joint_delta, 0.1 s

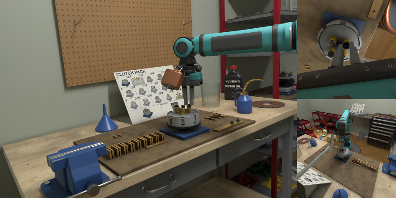R joints -17 3 88 0 89 -92, 663 186 142, 1 0 -100, -94 -33 -1, 15. Camera 3 968 361, 75 -64 -19, -66 -75 -8

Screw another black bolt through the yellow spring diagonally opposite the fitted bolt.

R501502498502506159500
